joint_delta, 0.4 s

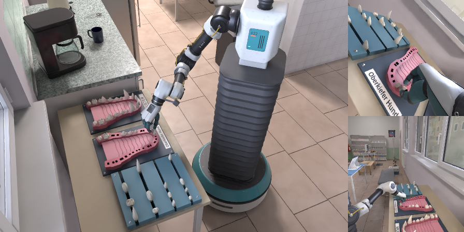R joints -7 33 110 11 -68 38, 415 -409 33, 1 1 -100, 91 -42 0, 8, tips 14 30 125, 16 62 125, 7 44 68, -10 41 61, -22 40 55. Torso joints 400. Base. Camera 1384 38 1145, -68 -23 -69, -32 95 0

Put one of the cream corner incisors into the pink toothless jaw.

R642317465319368479506t501497500i499505500m500500503r500499504l501499505 B500500500
